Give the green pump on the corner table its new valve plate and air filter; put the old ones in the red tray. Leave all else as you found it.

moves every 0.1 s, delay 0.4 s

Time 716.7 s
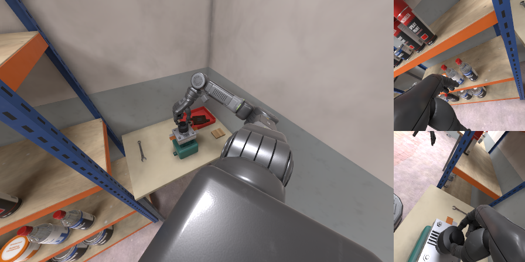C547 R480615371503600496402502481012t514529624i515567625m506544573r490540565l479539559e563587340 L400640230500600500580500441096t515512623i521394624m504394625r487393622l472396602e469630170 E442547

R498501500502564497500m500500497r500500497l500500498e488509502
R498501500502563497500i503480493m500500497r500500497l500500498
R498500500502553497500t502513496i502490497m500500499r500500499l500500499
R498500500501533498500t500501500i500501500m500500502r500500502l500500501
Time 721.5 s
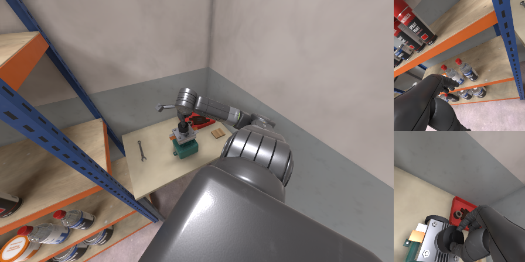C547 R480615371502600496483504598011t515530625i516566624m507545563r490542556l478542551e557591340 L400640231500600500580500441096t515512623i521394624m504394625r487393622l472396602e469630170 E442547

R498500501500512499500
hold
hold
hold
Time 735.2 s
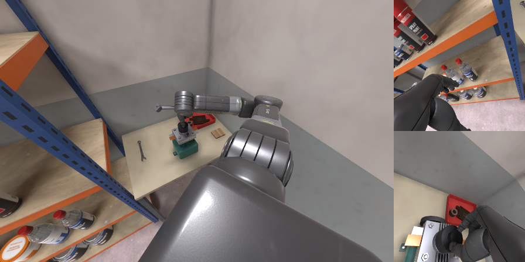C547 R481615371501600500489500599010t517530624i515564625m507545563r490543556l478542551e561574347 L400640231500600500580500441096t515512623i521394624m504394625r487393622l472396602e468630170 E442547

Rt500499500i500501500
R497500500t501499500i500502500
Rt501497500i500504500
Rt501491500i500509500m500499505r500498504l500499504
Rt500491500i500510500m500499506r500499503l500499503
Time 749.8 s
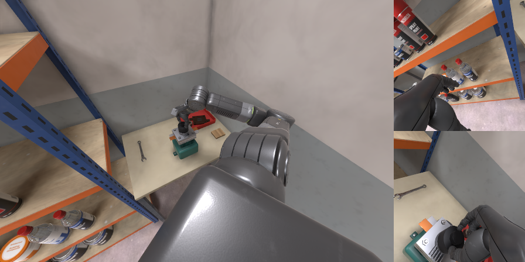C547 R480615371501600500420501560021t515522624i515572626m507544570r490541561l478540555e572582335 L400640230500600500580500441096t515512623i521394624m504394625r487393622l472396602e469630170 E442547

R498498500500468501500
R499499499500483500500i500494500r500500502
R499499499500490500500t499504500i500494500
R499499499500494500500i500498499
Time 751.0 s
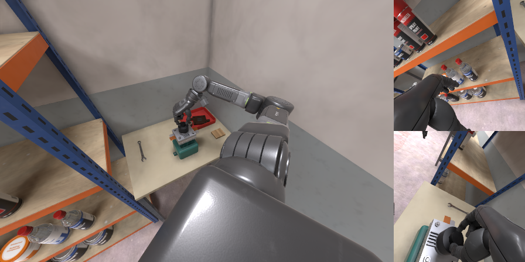C547 R480615371501600500403501474011t515528624i515564625m507544572r490540563l479540557e568573342 L400641230500600500580500441096t515512623i521394624m504394625r487393622l472396602e469630170 E442547

R499499499501542500500m500500497l500500498
R499499499501542500500t506526490m500500497r500501497l500500498
R499499499501542500500
R499499499500542500500t508526490m500500497r500501498l500501498
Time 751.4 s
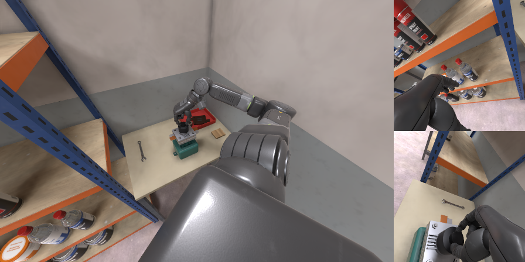C547 R480615371501600500400501505010t513529624i518564626m507544568r490540561l479540555e572578338 L400641230500600500580500441096t515512623i521394624m504394625r487393622l472396602e469630170 E442547

R499499499500542500500
R499499499500542500500e489496512
R499499499500542499500t510526491i502472488m500501499r500501499l500501499
R499499499500543499500
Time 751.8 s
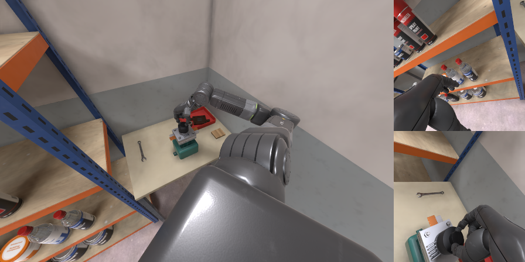C547 R480615371500600500418500557010t512529624i518564626m507544565r490541558l479540553e573581335 L400641230500600500580500441096t515512623i521394624m504394625r487393622l472396602e469630170 E442547

R500499500500542499500t513526490l500501499
R501498500501529499500t516526490i504473489r499501499
R500499499500493500500t521527490e506501496
hold
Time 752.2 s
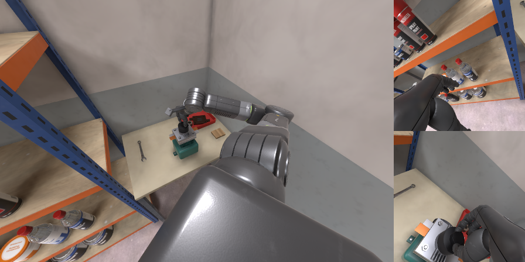C547 R479615371500600500459500591010t508530623i516564626m507544563r490542557l478541551e568579341 L400640230500600500580500441096t515512623i521394624m504394625r487393622l472396602e469630170 E442547

Rt525529490i504477491
R501499498500500499500
hold
Rt514520494i502482493
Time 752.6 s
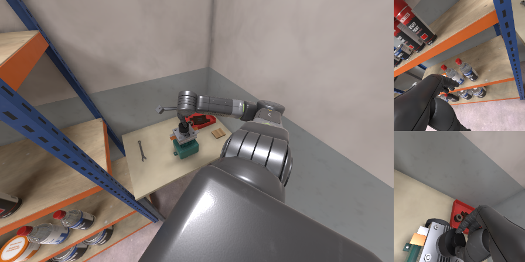C547 R479615371499600500465500594010t506528623i515562625m507545563r490543556l478542551e567578342 L400640230500600500580500441096t515512623i521394624m504394625r487393622l472396602e469630170 E442547

Rt504506499i499494498
Rt499499500i499500500
Rt500498500i499501500
Rt501497500i500501500
Rt501497500i500501500
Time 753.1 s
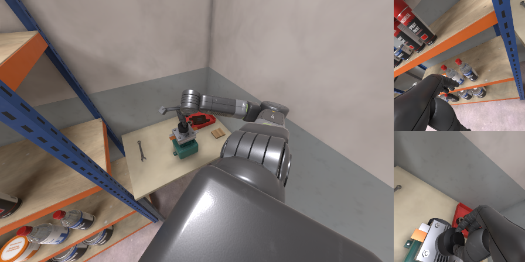C547 R479615371499600500465500594011t507529623i517564626m507545563r490543556l478542551e567578342 L400640230500600500580500441096t515512623i521394624m504394625r487393622l472396602e469630170 E442547

Rt502494500i500505499m500499502r500499502l500499501
Rt505494501i499508499m500499506r500499504l500498504
Rt506496501i499509499m500498507l501497504
Rt505498501i499504500m499499507r500499506l501499505
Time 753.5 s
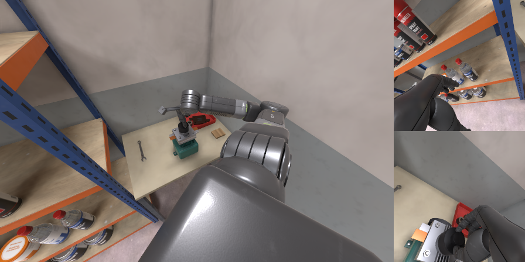C547 R479615371499600500465500594015t507526623i517566626m507545563r490543556l478542551e566578342 L400640230500600500580500441096t515512623i521394624m504394625r487393622l472396602e469630170 E442547

R498497500i499500500m499500506
R498489500t502500500r500500503l501500503
R500480499r500500502l501499502
R505475497500498500500r500500502l500500502
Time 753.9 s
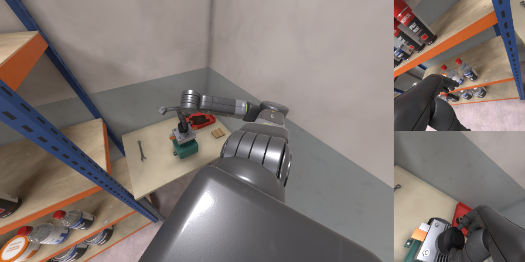C547 R479615371500600500465500594024t513520624i515575625m506543571r490541562l478539556e566578342 L400640230500600500580500441096t515512623i521394624m504394625r487393622l472396602e469630170 E442547

R512476494500495500500l500500502
R524480490500489500500r500500502
R534483487500485499500r500499501
R541485486500484499500
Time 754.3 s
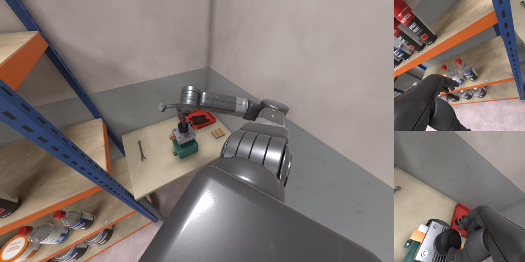C547 R480609370500600500465500594024t515520624i515574625m506543574r490541564l479539558e566576342 L400640230500600500580500441096t515512623i521394624m504394625r487393622l472396602e469630170 E442547

R539486487500485499500
R530490489500488499500
R518493493500491499500
R508496496
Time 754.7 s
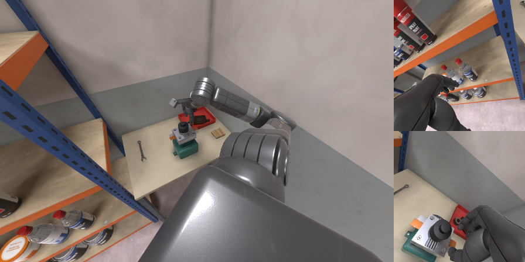C547 R492602366500600500449500586024t515520624i515574625m506543574r490540566l478539560e574587330 L400640230500600500580500441096t515512623i521394624m504394625r487393622l472396602e469630170 E442547

hold
hold
hold
hold
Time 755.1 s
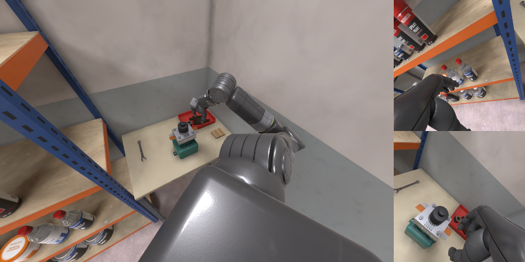C547 R501599363500600500439500579024t515520624i515574625m506543574r490540566l478539560e578592322 L400640230500600500580500441096t515512623i521394624m504394625r487393622l472396602e468630170 E442547

hold
R498499500
hold
R498499501
R498499500
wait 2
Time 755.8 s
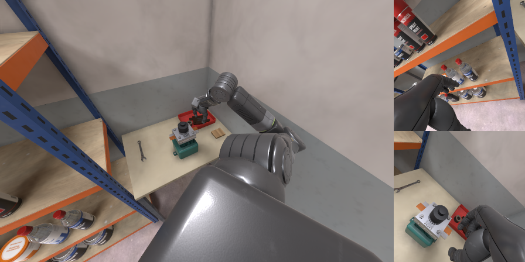C547 R501599363500600500439500579024t515520624i515574625m506543574r490540566l478539560e578592322 L400640230500600500580500441096t515512623i521394624m504394625r487393622l472396602e469630170 E442547

hold
hold
hold
hold
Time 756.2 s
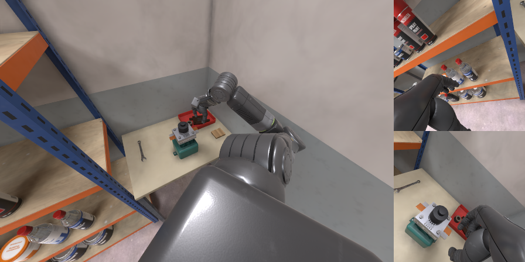C547 R501599363500600500439500579024t515520624i515574625m506543574r490540566l478539560e578592322 L400640230500600500580500441096t515512623i521394624m504394625r487393622l472396602e469630170 E442547

hold
hold
hold
hold
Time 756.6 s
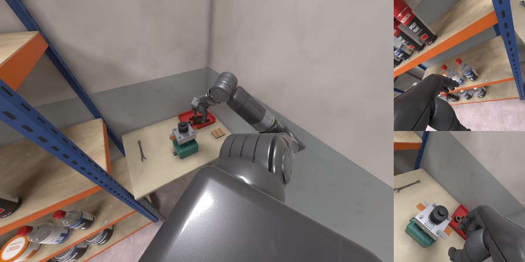C547 R501599363500600500439500579024t515520624i515574625m506543574r490540566l478539560e578592322 L400640230500600500580500441096t515512623i521394624m504394625r487393622l472396602e469630170 E442547

hold
hold
hold
hold
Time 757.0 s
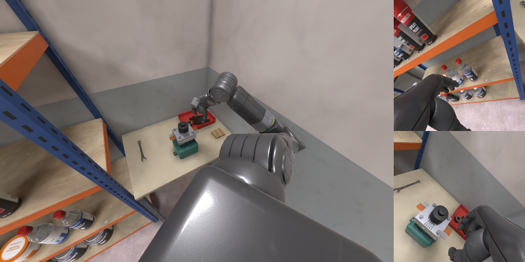C547 R501599363500600500439500579024t515520624i515574625m506543574r490540566l478539560e578592322 L400640230500600500580500441096t515512623i521394624m504394625r487393622l472396602e469630170 E442547

done
